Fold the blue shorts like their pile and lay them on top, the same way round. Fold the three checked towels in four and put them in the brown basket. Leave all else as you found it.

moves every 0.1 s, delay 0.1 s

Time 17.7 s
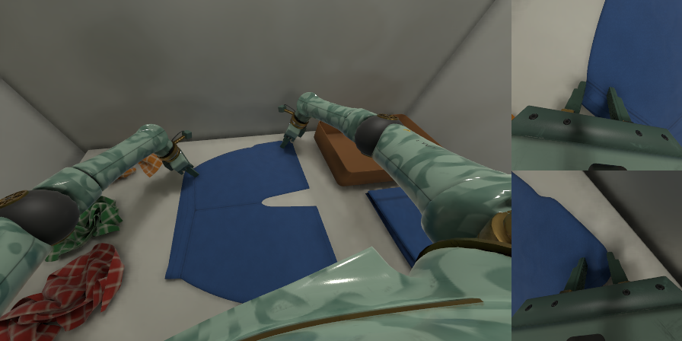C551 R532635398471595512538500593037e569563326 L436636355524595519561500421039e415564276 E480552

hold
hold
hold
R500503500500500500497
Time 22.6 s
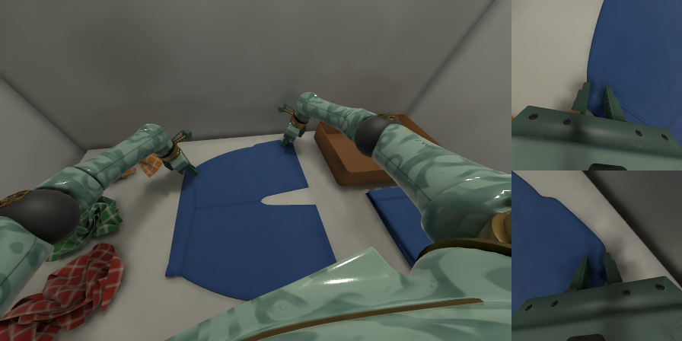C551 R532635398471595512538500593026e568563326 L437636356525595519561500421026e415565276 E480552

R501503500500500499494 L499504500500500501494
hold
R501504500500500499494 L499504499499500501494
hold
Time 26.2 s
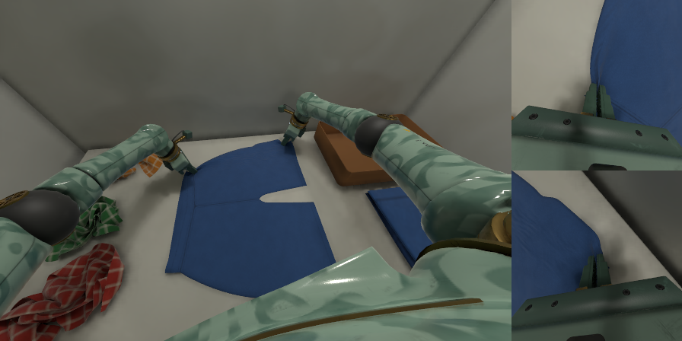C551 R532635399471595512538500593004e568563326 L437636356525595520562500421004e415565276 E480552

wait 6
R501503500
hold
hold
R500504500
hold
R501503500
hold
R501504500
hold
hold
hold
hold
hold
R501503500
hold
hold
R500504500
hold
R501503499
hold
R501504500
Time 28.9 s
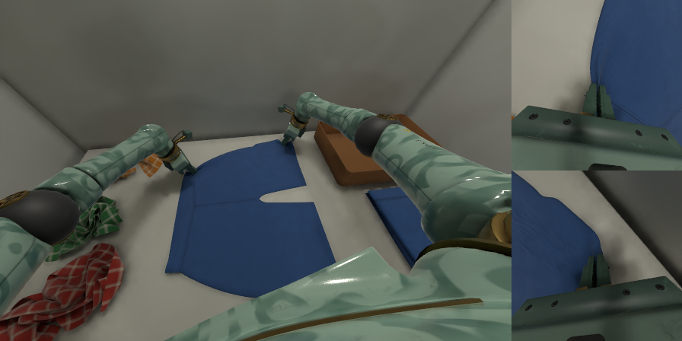C551 R532635398471595512538500593004e569563326 L437636356525595520562500421004e415565276 E480552

hold
L498503499
hold
hold
R502497496500498499500 L498499496499501501500
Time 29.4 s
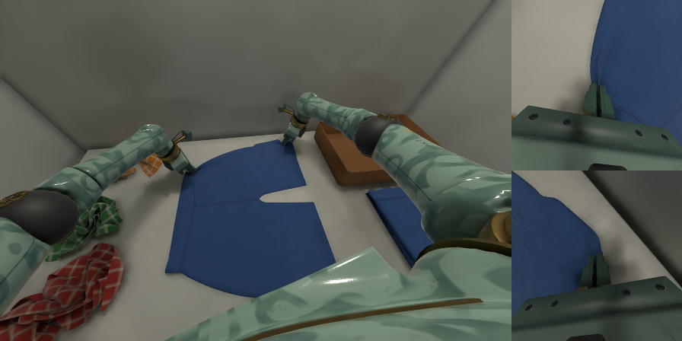C551 R532635398471595512538500593004e569563326 L437636356525595520561500421004e415565276 E480552

R503489491499497498500 L497495493498502502500
R504483489499497498500 L497491491498503503500
R504479487499497497500 L497488489498503503500
R504478486499496497500 L498487489498503503500
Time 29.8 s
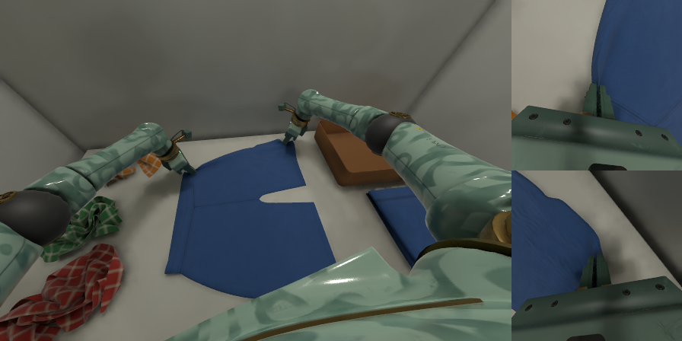C551 R532631395472596510535500594004e575561325 L436634353523596517559500420004e412563274 E480552

R504477485499496497500 L498486489498504503500
R505475483498495496500 L499486488498505503500
R506473481498495496500 L499485487498505503500
R505471480499494496500 L500484487498506504500
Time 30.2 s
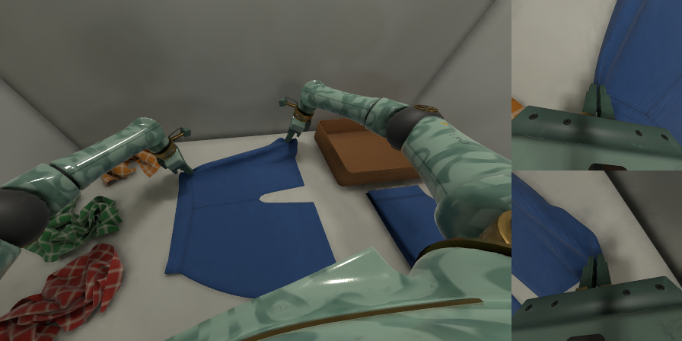C551 R534622389476597507529500596004e583556324 L436629349521597514555500417004e407560273 E480552

R505472479499493496500 L500484487498507504500
R505472478499493496500 L500485487498507504500
R505471478499494496500 L499485487498506504500
R505472478499494495500 L500486487498506504500
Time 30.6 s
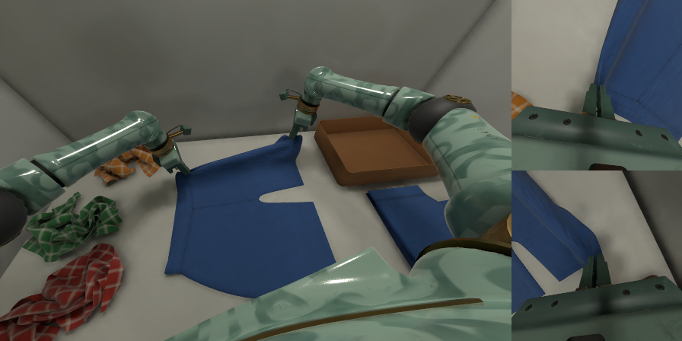C551 R535610381481598505520499598004e591550322 L437622344517598510547500412004e403556271 E480552

R505474478499494495500e511484496 L500486488498507504500
R504476479499494496500e510484496 L500488489498506504500
R504477481499494496500 L499489490498506504500
R504479482499495496500 L499490491498505504500
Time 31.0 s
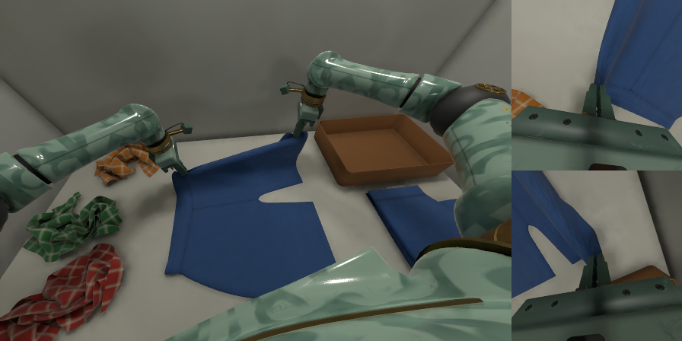C551 R537599372486599503512499599004e596544320 L438617339513599506539500408004e400553271 E480552

R503482483499495497500 L500491491498505503500
R503484484499496497500 L499492492499504503500
R503485486499496497500 L499493493499504503500
R502490491
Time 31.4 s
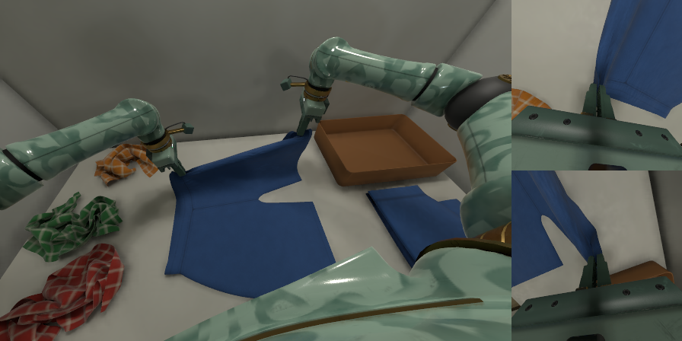C551 R537592365490599501505499600004e599540319 L438613336510599503533500406004e399550270 E480552

hold
hold
hold
hold
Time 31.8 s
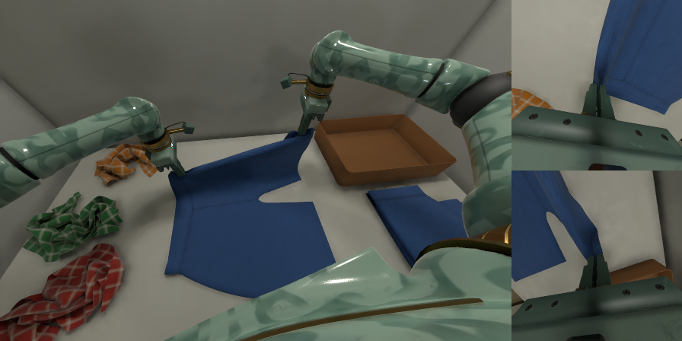C551 R537590363491600500503500600004e600539318 L438612335509600502531499405004e399549270 E480552

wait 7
B498502499
B492506494
B483513488
B475520482
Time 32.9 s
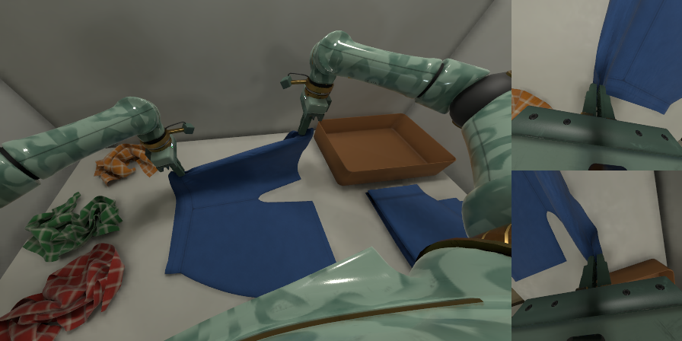C551 R537590362491600500503501600004e600539318 L438612334509600502531499405004e399549270 E480552

R502497497 B468527477
B462531473
B459534471
B456536469
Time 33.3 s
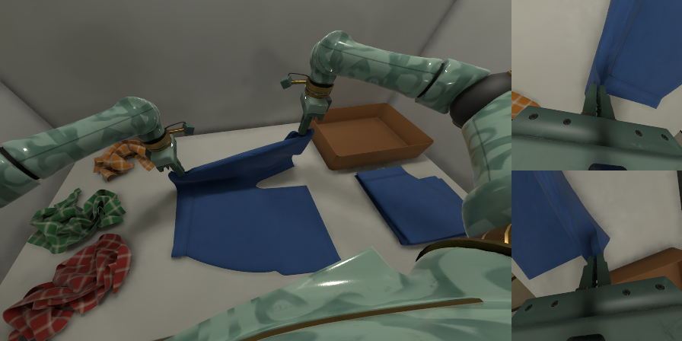C551 R538590363491600500503500600004e600539318 L438612335509600502531499405004e399549270 E480552

B456537468
B458535469
B461532472
B466528476
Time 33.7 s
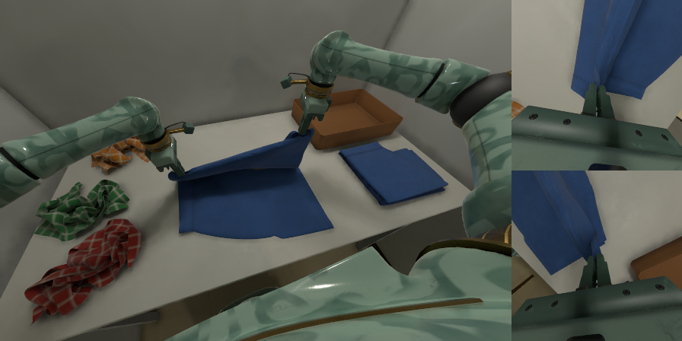C551 R538589363491600500503500600004e600539319 L438612335509600502531500405004e399549271 E480552

B473522481
B481515487
B490508493
hold
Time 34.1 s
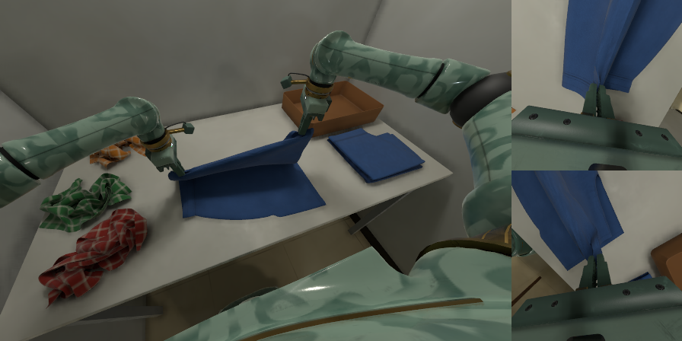C551 R538589363491600500503500600004e600539319 L438612335509600503531500405004e399549271 E480552

hold
hold
hold
hold
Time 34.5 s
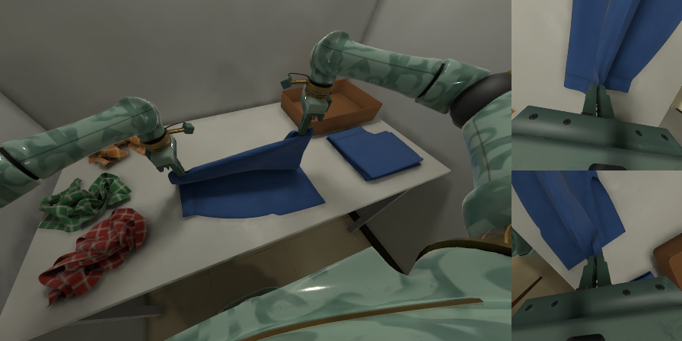C551 R538590362491600500503500600004e600539318 L438612335509600502531499405004e399549270 E480552

R500500499500500500500 L500500499500500500500
R500500500 L500500500
hold
hold
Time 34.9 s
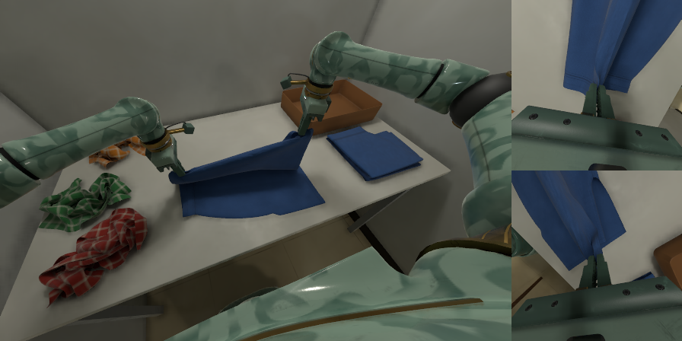C551 R537590362490600500503501600004e600539318 L439612335509600502531499405004e399549270 E480552

hold
hold
hold
hold
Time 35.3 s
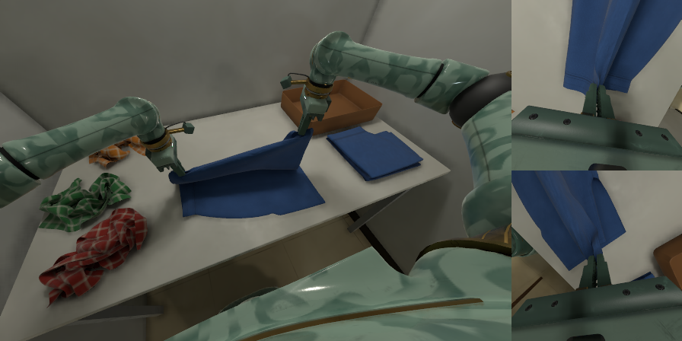C551 R537590363490600500503500600004e600539318 L439612335509600502531499405004e399549270 E480552

hold
hold
hold
hold
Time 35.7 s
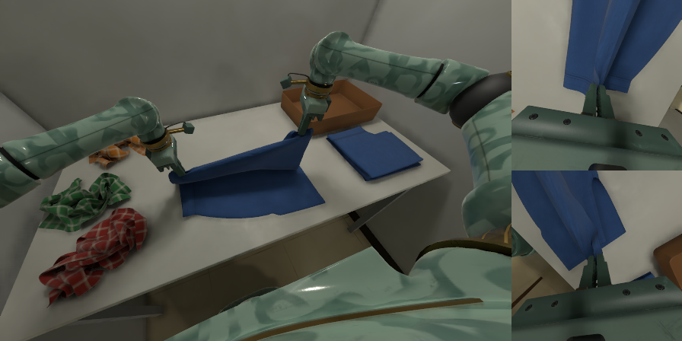C551 R537590363490600500503500600004e600539318 L439612335509600502531499405004e399549270 E480552

hold
hold
hold
hold
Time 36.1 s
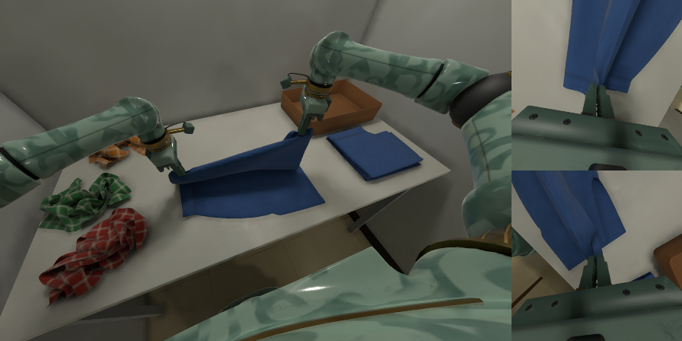C551 R537590363490600500503500600004e600539318 L439612335509600502531499405004e399549270 E480552

hold
hold
hold
R503503493503498499500 L500502497503500502500
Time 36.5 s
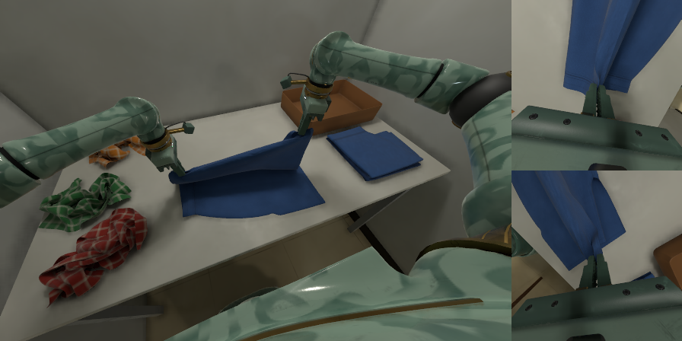C551 R537590363490600500503500600004e600539318 L439612335509600502531499405004e399549270 E480552

R505507486507496499500 L501503494506500504500
R507510482509495499500 L502504492507499505500
R507511481509494499500 L503505492508499505500
R506514481510493499500 L503506493508500505500
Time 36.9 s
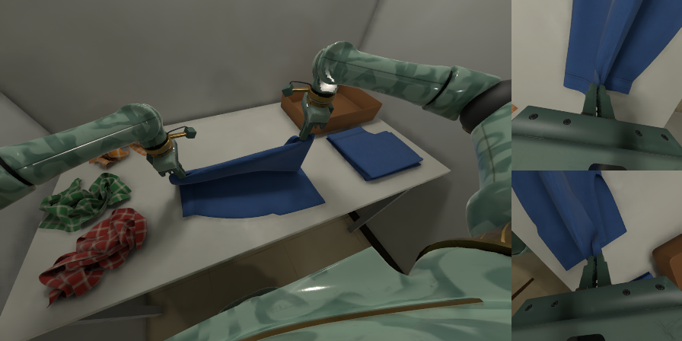C551 R539593358491599508499492600004e604540315 L439613333505599509532507405004e397550269 E480552

R506515480511493499500 L503507492509500505500
R507517478511493499500 L503508491510499506500
R508519477512492498500 L503509491511499507500
R508521478513491498500 L503510492512499507500
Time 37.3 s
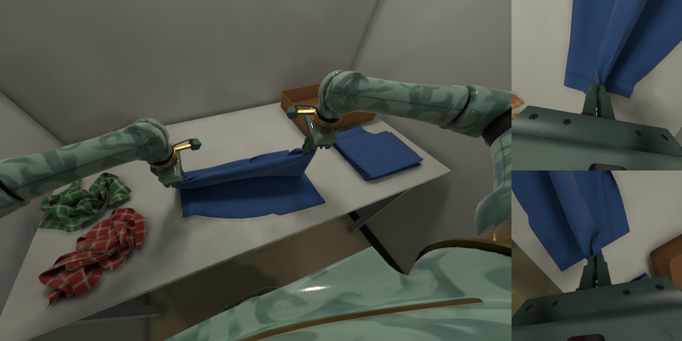C551 R541599350491597522489477597004e612543309 L441616330497598522532522408004e394551266 E480552

R508522479514491499500 L503510492512499507500
R507523479514492500500 L503510491513499506500
R507523480513493502500 L503510492513500505500
R506523482512493503500 L503511493512501505500
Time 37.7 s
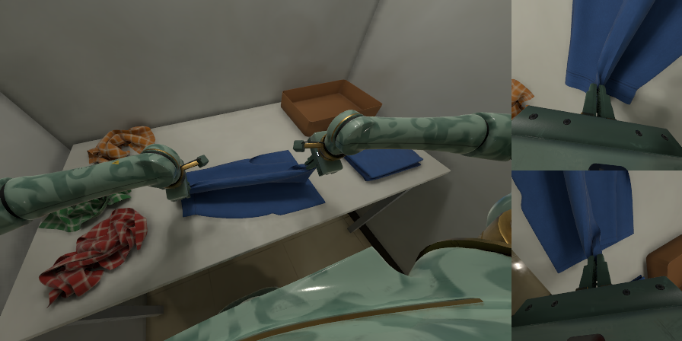C551 R544609341488591539477459588004e619546301 L442620327488591539530541414004e392555263 E480552

R506524483512493504500 L502511494512501504500
R505524485512494504500 L502511494512501504500
R505523486511495504500 L502511494511502504500
R504521488509495503500 L502510495510502503500
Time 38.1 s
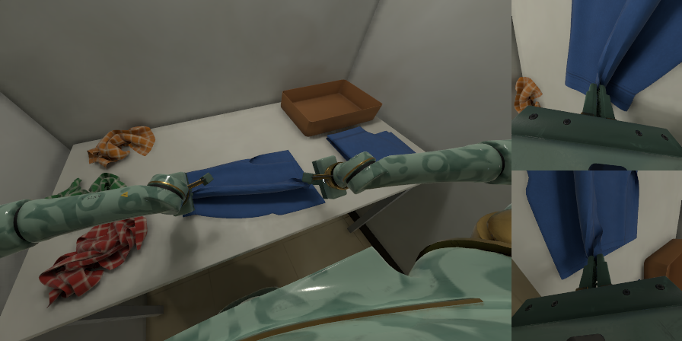C551 R546619335479582553471443577004e624548293 L444625324483582554525557422004e392561260 E480552

R504519490508496503500 L501509496509501502500
R504519492508496503500 L501508497508501503500
R504517493507496502500 L501508497507501503500
R503511495505498501500
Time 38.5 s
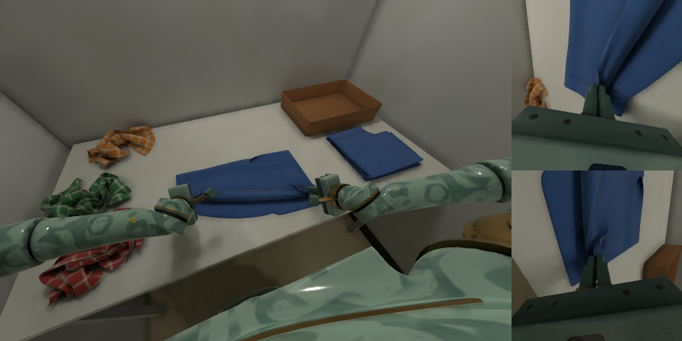C551 R548628331471573561470432567004e625551291 L445629322481574565521568429004e392567258 E480552

hold
hold
L499500499
R501499501 L499500500
R499494507498500499500 L498497504499499500500
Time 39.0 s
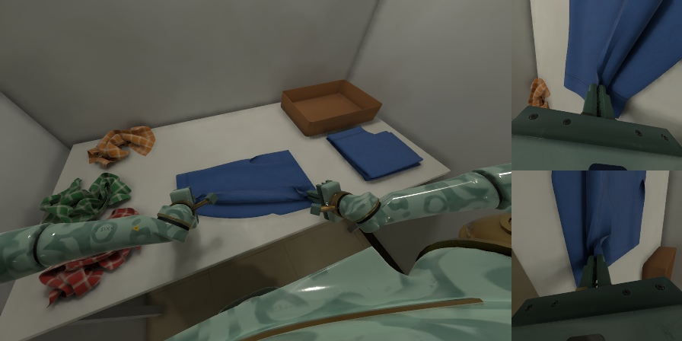C551 R548631329469570564469429563004e625552290 L445631322481571568519570432004e392569257 E480552

R496488514497501498500 L497494508498499499500
R495485519497501498500 L496493510497499499500e500489506
R494484520497501498500 L496492510497499499500e500488507
R493482521497501498500 L496491511497499499500
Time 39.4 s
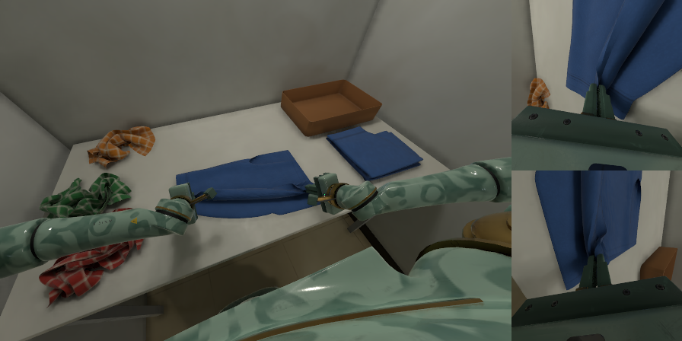C551 R546627334471573562468432566004e625551292 L444629324481573566521568430004e392567258 E480552

R492481522496501498500 L495491512496499499500
R491480523496501498500 L495490513496499499500
R491479524496501498500 L495489513495498499500
R491477527496501498500e490494516 L495488514495498499500
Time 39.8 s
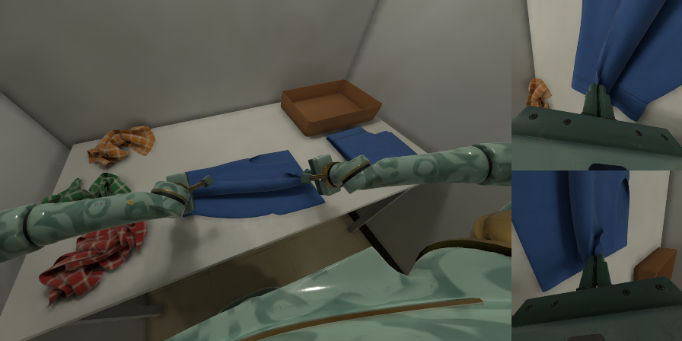C551 R543619344473577558468436570004e622549295 L442625329481577561523564427004e392562261 E480552

R490476528495501498500 L494488515495499499500
R489475529495502497500 L494488516495499498500
R489474530495502497500 L494486516495499498500
R489473530495501497500 L494486516494499498500
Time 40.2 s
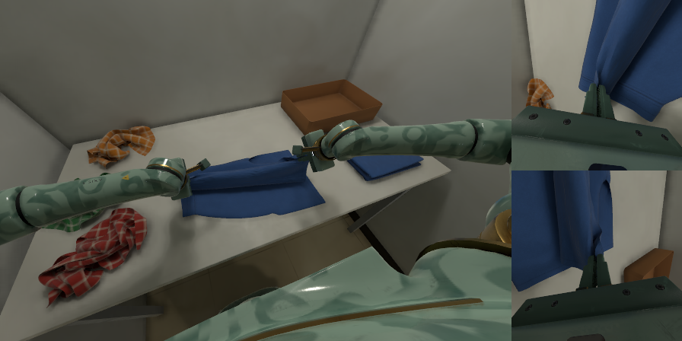C551 R538609355477582552467443575004e617547303 L439620336482582555526558422004e393557264 E480552

R489472530495501498500 L493485516495498498500
R489473531495501498500 L493486516495498498500
R489473531495501498500 L494486516495499499500
R489474529495501498500 L494486516495500499500
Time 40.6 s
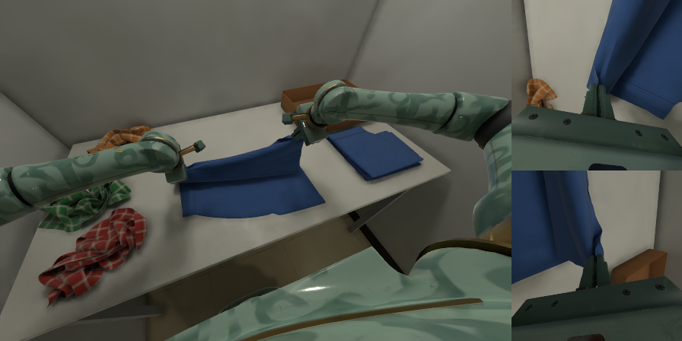C551 R533597369481587546466450580004e609544311 L436614343484586548529550419004e395552267 E480552

R489474528496501498500 L494486515495499498500
R490476526496501498500 L495487514496499498500
R491477525496501498500 L495487513496499499500
R492478523497501498500 L495488512496499499500
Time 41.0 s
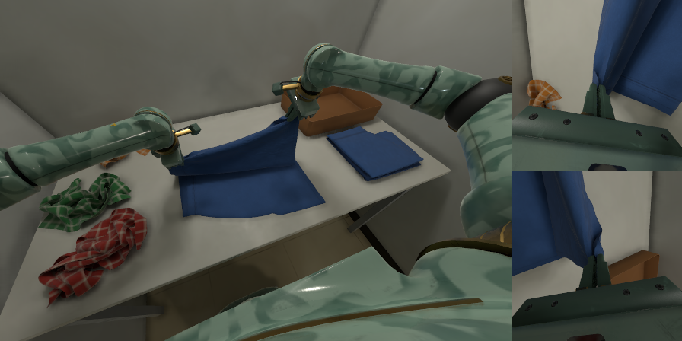C551 R529586381484590540466457584004e598540319 L434609350485590541531544416004e399548270 E480552

R493480522497501498500 L495489511496499499500
R493481520497501498500 L496489511497500499500
R493482519498501499500 L496490510497500499500
R494483518498501499500 L496491509497499500500
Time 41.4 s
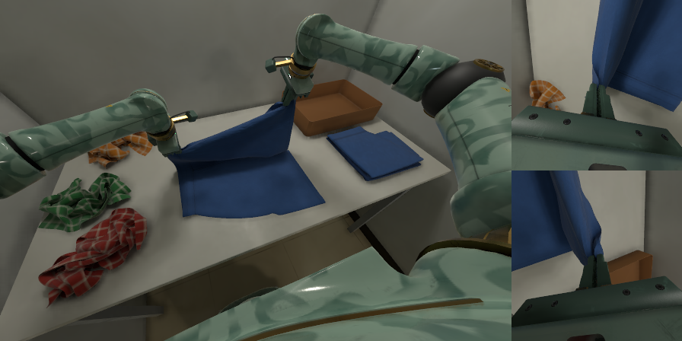C551 R525578390486593534466463586004e587536325 L432604355487592536533538414004e402546273 E480552

R495485516498501499500 L496491508498499500500
R497490509 L498494505
R499496503500500499500 L499498501499500500500
L500499499
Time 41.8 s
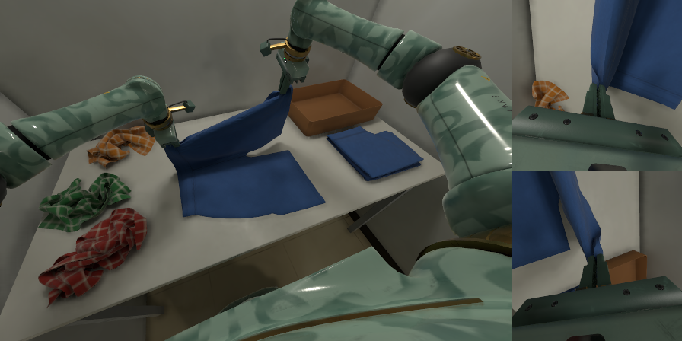C551 R523572396487594531467466588004e578533327 L431601358487594533534535413004e406544275 E480552

hold
R501499499
hold
hold
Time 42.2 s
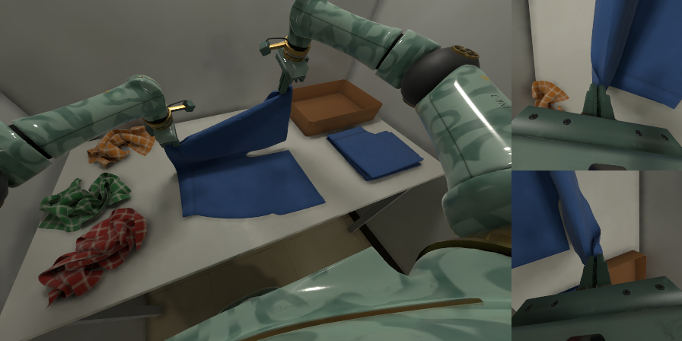C551 R522572397488594531466466588004e578533327 L431601358488594532534535413004e406544276 E480552

hold
hold
hold
hold
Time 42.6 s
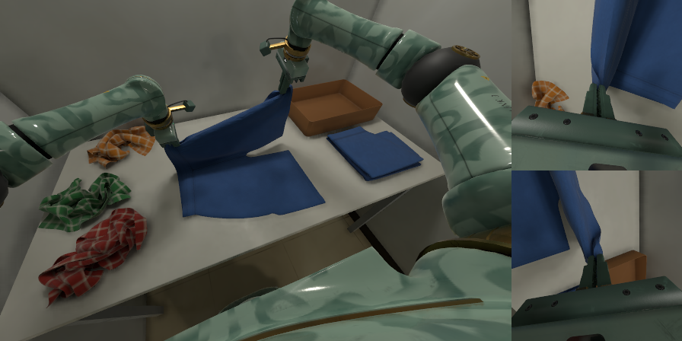C551 R522572397488594532466466588004e578533327 L431601358488594532534535413004e406544276 E480552

hold
hold
hold
hold
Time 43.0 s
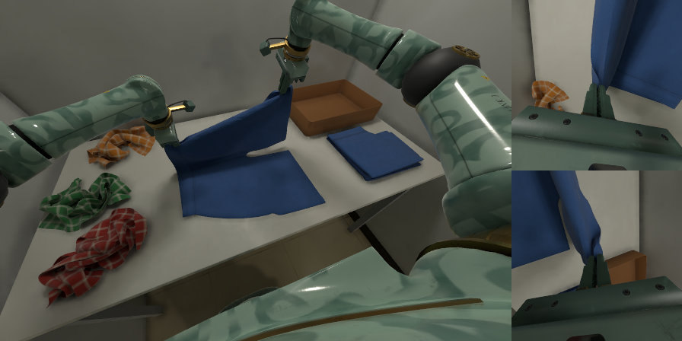C551 R522572397488594532466466588004e578533327 L431601358488594532534535413004e406544276 E480552

hold
hold
hold
hold
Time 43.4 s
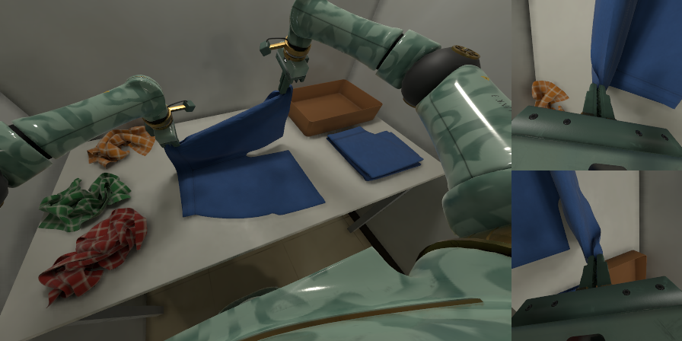C551 R522572397488594532466466588004e578533327 L431601358487594532534535413004e406544276 E480552

hold
hold
hold
hold
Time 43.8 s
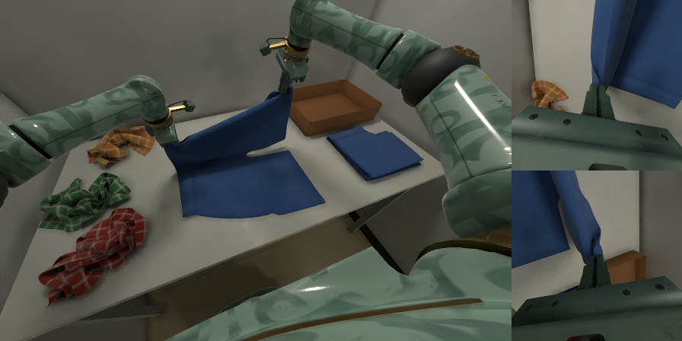C551 R522572397488594532466466588004e578533327 L431601358487594532534535413004e406544276 E480552

hold
hold
hold
hold
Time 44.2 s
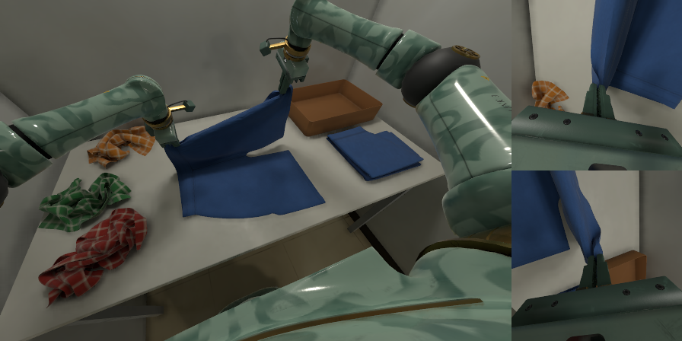C551 R522572397488594532466466588004e578533327 L431601358487594532534535413004e406544276 E480552

hold
hold
hold
R503503493501500500500e508499498 L501502495501500500500
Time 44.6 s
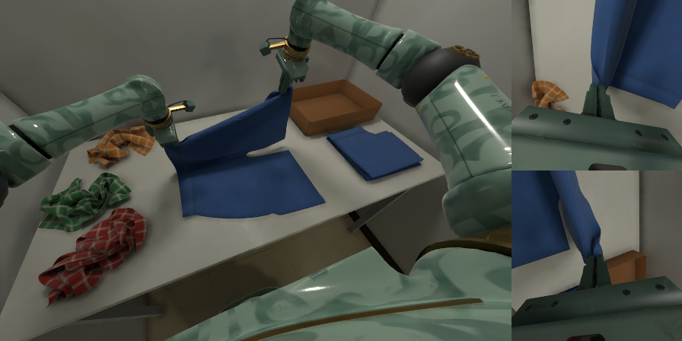C551 R522572397488594532466466588004e578533327 L431601358487594532534535413004e406544276 E480552

R505508488502500500500e519501493 L502505492502500501500
R506511484503500501500 L503506490502500501500
R506512484503500501500 L504507490502500501500
R506512484503500501500 L503507490502500501500e494500496
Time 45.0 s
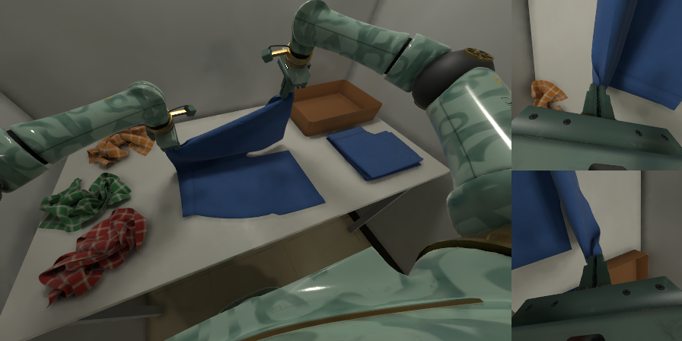C551 R524575393487593534467463587004e584534326 L431603356487593535534537413004e404545274 E480552

R507513483503500501500 L503508490502500501500e494500496
R507514481503500501500 L504507490502500501500
R507516481503499501500 L504509489503500501500
R507517481503499501500 L504508489504501501500
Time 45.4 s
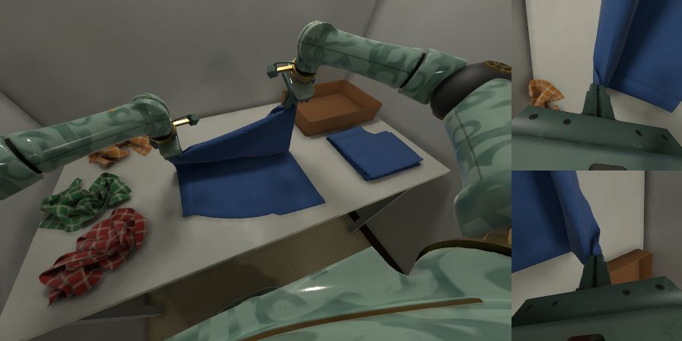C551 R527581386486591539468459585004e593537322 L433607352485591538533540415004e401546272 E480552

R508518481503500501500 L504509488504501501500
R508519480504499501500 L504509487504501502500
R508521479504499502500 L504510487504501502500
R508522479504499502500 L505510487504500502500
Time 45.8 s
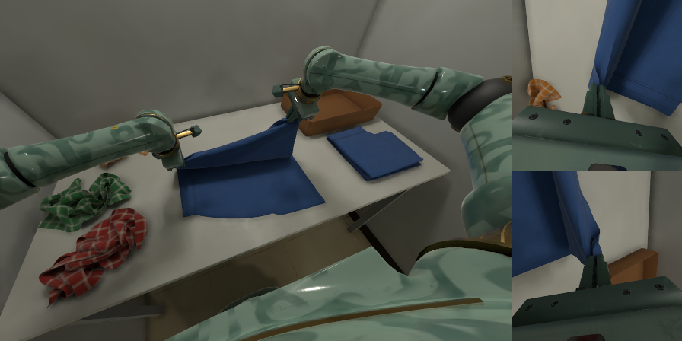C551 R530590378484589543467454582004e601541317 L435611348484589543531546417004e398548270 E480552

R508523478504499502500 L505511487504500502500
R508523477505499502500 L505511487505501502500
R508523477505499502500 L505510486505501502500
R509523476505499502500 L504510486505501502500
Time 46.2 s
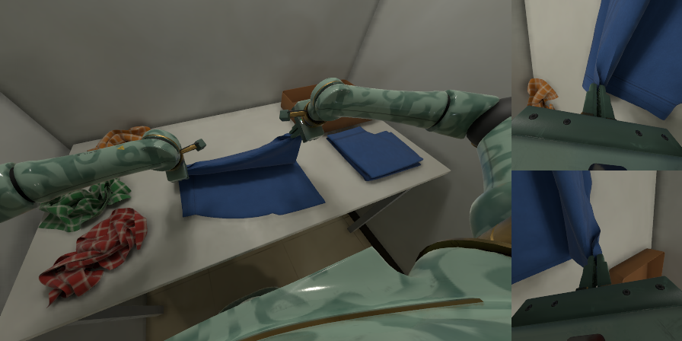C551 R533599369480585549468447579004e609545311 L437615342482585549529552420004e396552267 E480552

R509522476505499502500 L504510487505501502500
R508522476505499502500 L505511487505501501500
R508521476504499502500 L505510487505501501500
R508519477504499502500 L505510487506501502500
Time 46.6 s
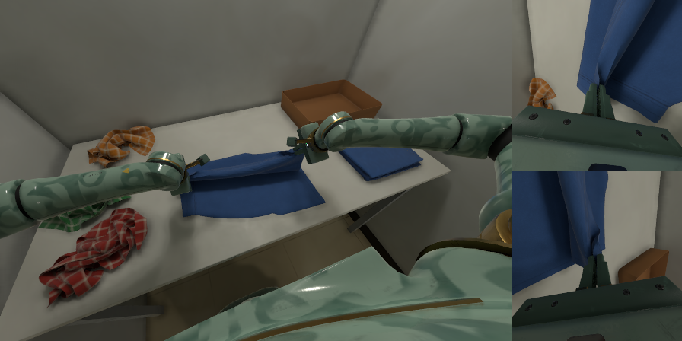C551 R537610359477580555468440574004e615549304 L439620337481581556526559423004e394556265 E480552

R508518478505499502500 L504509488506501502500
R508518478505499502500 L504509489505501502500
R507517479504498502500 L504508489504501502500
R507516480504499502500 L504507490504501501500
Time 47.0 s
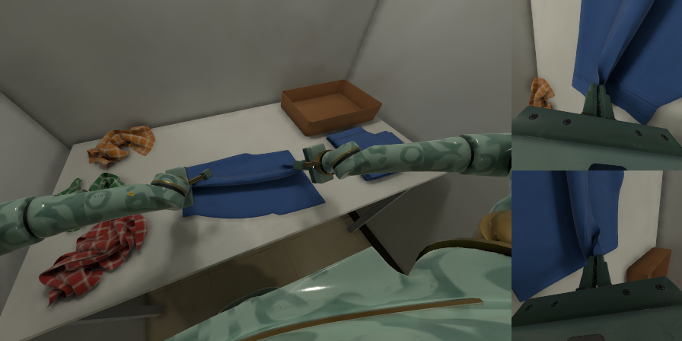C551 R540618350474576560469435569004e620551299 L441624332480576562523565428004e393561262 E480552

R507514480504499501500 L503507491504501501500
R506513481504499501500 L503507491504501501500
R506512482503499502500 L503506491504501501500
R506511483503499502500 L503505492504501501500
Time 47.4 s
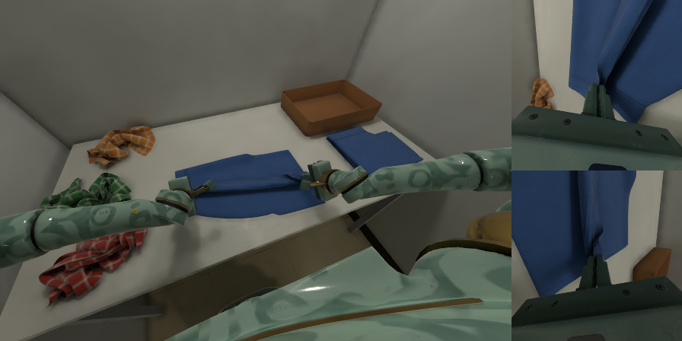C551 R543624342471571564469430565004e622552294 L443628328480572566521569431004e393565260 E480552

R506510484503499501500 L503505492504501501500e501505498
R505510485503499501500 L503505493503500502500
R505509486503499501500 L502504494503500501500
R504506491 L501503495
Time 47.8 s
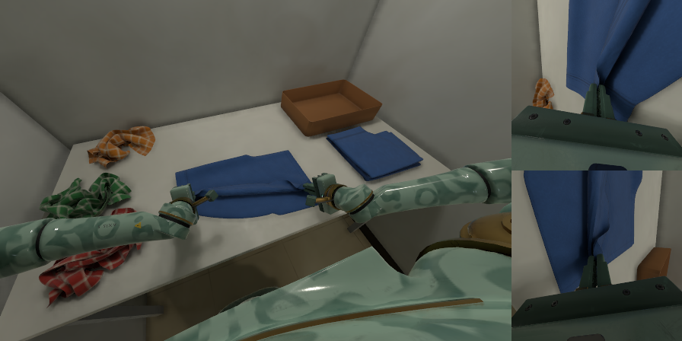C551 R546629335468568566470427561004e624553292 L445630325479568570519573435004e394568259 E480552

hold
hold
hold
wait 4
R500500500500501500526 L500500500500500501527
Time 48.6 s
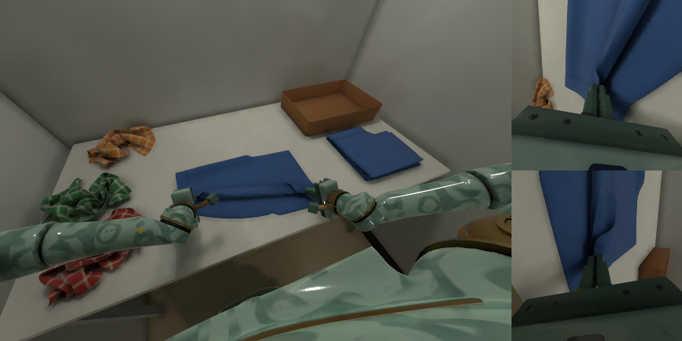C551 R546631333467567567470426560004e624554291 L445631323480567571519574436004e393569258 E480552

hold
R500499499500500500500
R500499499
R501499497 L502499497
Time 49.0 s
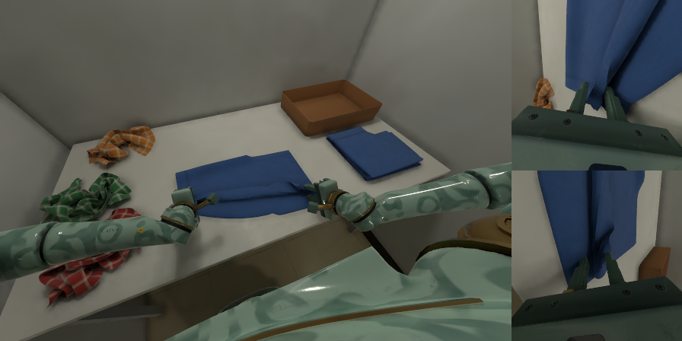C551 R547631333468567567471426560030e624554291 L445631323479567571518574436031e394569258 E480552

R504499492499501499500 L505499489499499499500
R506499487497502499500 L508499482497499499500
R507498484497502499500 L509499479497499499500
R508498484497502499500 L509498478497498499500
